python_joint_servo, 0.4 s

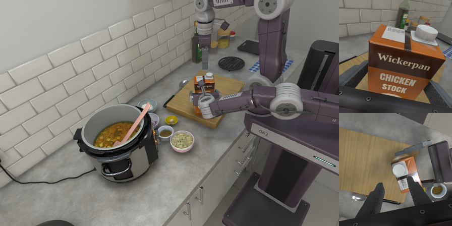R joints 92 -1 106 0 76 144, 50 -468 303, -1 0 -100, 82 57 0, 50. L joints -68 75 41 73 64 -107, 78 -454 157, -69 -58 -43, -65 76 1, 110. Torso joints 742. Camera 755 32 807, -49 -55 -68, -67 73 -10
right.servo_j([1.599, -0.021, 1.843, -0.007, 1.322, 2.510])
right.gripper.move(0.050)
left.servo_j([-1.184, 1.313, 0.707, 1.272, 1.116, -1.869])
left.gripper.move(0.110)
torso.move(0.742)

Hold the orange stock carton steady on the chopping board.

right.servo_j([1.598, 0.097, 1.591, -0.007, 1.457, 2.510])
left.servo_j([-1.134, 1.237, 0.844, 1.283, 1.141, -1.949])
